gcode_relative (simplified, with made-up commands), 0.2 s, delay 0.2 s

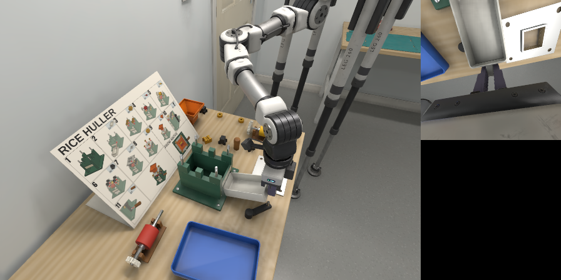R 745 323 84, -4 8 -100, -89 -46 0, 13. Base. Camera 1088 495 614, -43 -58 -69, -79 62 -2

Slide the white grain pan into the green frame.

G91 G1 X1.3 Y-3.6 Z-9.6 A-3.9 B-2.1 C0.0 S8.7
